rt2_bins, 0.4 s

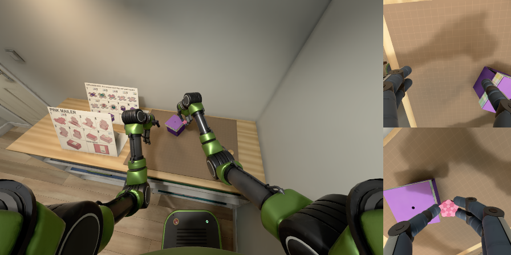R 676 46 153, -1 -1 -100, -66 -75 1, 21, tips 0 -19 145, 12 19 146, -12 20 146. L 577 241 152, 0 -1 -100, 94 -34 0, 119, tips 0 69 145, 12 -68 147, -12 -68 146. Base. Head 0 52. Camera 111 1 807, 62 0 -79, 0 -100 0

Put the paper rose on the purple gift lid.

0 150 169 125 128 128 140 242 128 128 128 128 128 128 128 128 128 128 128 128 128 128 128 14 128 128 128 128 128 128 128 128 128 128 128 128 128 128
